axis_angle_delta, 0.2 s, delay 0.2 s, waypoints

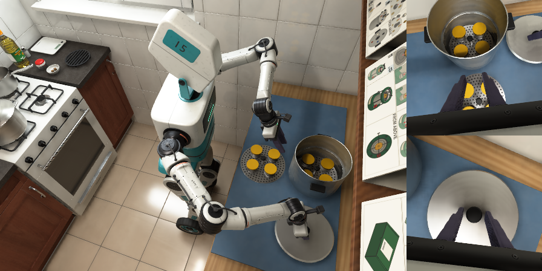R 620 -314 50, 33 7 -94, 20 -98 -1, 52. L 475 -12 204, 43 -3 -90, -7 -100 0, 39. Base. Camera 394 -747 1273, -22 54 -81, 96 26 -8

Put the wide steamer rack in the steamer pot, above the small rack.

right position: 0.1 0.0 0.0; rotation: -0.99 -0.13 0.08 0.5
left position: -5.3 0.6 -8.0; rotation: 0.17 0.90 0.39 0.6
base: 0.0 0.0 0.0
